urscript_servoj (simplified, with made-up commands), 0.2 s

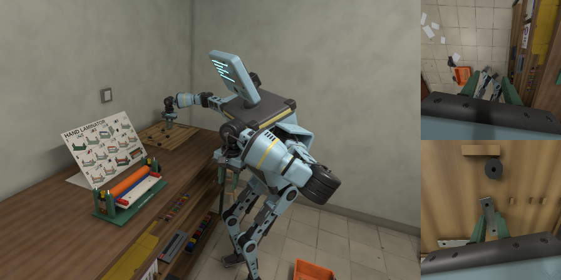R joints 96 89 -82 55 -84 80 -92, 332 -780 21, 0 0 -100, 85 -53 0, 21. L joints 127 71 -75 123 107 -109 -94, 380 338 221, 0 0 -100, 51 -86 0, 48. Torso joints 416. Base. Camera 742 987 719, -37 -84 -41, -92 38 5
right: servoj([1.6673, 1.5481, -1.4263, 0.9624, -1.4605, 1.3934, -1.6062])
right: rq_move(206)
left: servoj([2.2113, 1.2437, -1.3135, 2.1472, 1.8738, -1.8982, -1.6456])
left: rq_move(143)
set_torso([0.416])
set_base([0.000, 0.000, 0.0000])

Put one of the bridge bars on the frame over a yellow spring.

right: servoj([1.6936, 1.5600, -1.3929, 0.9820, -1.4943, 1.4426, -1.6021])
right: rq_move(254)
left: servoj([2.2111, 1.2451, -1.3134, 2.1479, 1.8740, -1.8978, -1.6463])
